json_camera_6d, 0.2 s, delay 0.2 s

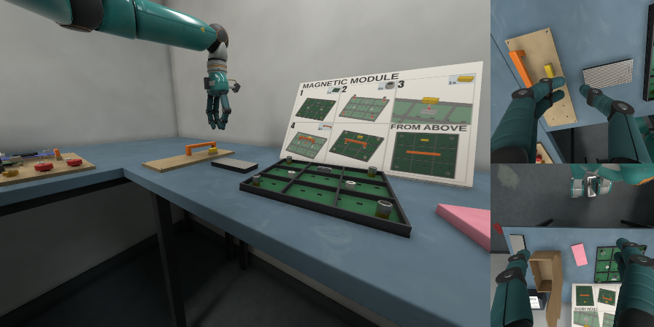R 232 -137 -47, 0 96 27, -84 -15 52, 126, tips 0 -75 146, 12 74 147, -12 74 147. L -84 -127 530, 0 96 27, 60 21 -77, 21, tips 0 20 145, 12 -18 147, -12 -19 147. Base. Head 33 16. Camera 940, 0 -96 -27
{"right": {"position": [0.232, -0.137, -0.047], "rotation": [-0.539, 0.229, -0.811, -0.843, -0.145, 0.519], "gripper": 0.126, "thumb": [0.000, -0.075, 0.146], "index": [0.012, 0.074, 0.147], "middle": [-0.012, 0.074, 0.147]}, "left": {"position": [-0.084, -0.127, 0.530], "rotation": [0.797, -0.163, 0.581, 0.604, 0.215, -0.768], "gripper": 0.021, "thumb": [0.000, 0.020, 0.145], "index": [0.012, -0.018, 0.147], "middle": [-0.012, -0.019, 0.147]}, "base": [0.000, 0.000, 0.000], "head": [0.569, 0.273]}

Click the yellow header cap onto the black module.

{"right": {"position": [0.232, -0.137, -0.047], "rotation": [-0.539, 0.228, -0.811, -0.842, -0.145, 0.519], "gripper": 0.126, "thumb": [0.000, -0.075, 0.146], "index": [0.012, 0.074, 0.147], "middle": [-0.012, 0.074, 0.147]}, "left": {"position": [-0.116, -0.117, 0.578], "rotation": [0.602, -0.222, 0.767, 0.799, 0.167, -0.578], "gripper": 0.022, "thumb": [0.000, 0.020, 0.145], "index": [0.012, -0.018, 0.147], "middle": [-0.012, -0.018, 0.146]}, "base": [0.000, 0.000, 0.000], "head": [0.566, 0.272]}
